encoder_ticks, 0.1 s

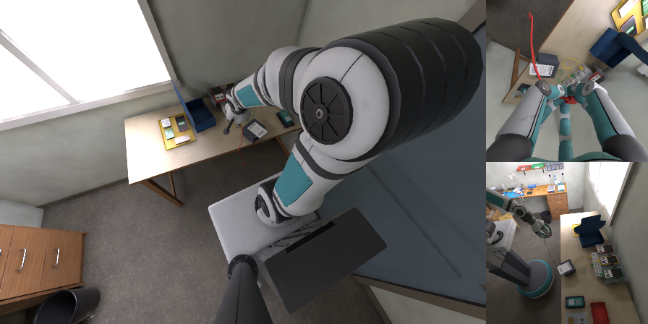R joints 3 -7 140 -20 19 31, 493 -53 1197, 47 -14 -87, 84 -26 49, 16, tips 0 -11 144, 11 -3 144, 14 11 146, -15 13 146, -10 -3 144. Torso joints 846. Base. Camera -1 159 1772, 42 -21 -89, -44 -90 0
2087,1970,3646,1820,2264,2401,16,0,-11,144,11,-3,144,14,11,146,-15,13,146,-10,-3,144,846,0,0,2048

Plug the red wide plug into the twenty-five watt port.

2086,1963,3645,1827,2273,2394,1,0,-9,143,6,-2,142,5,6,141,-5,7,142,-6,-2,142,821,0,0,2048
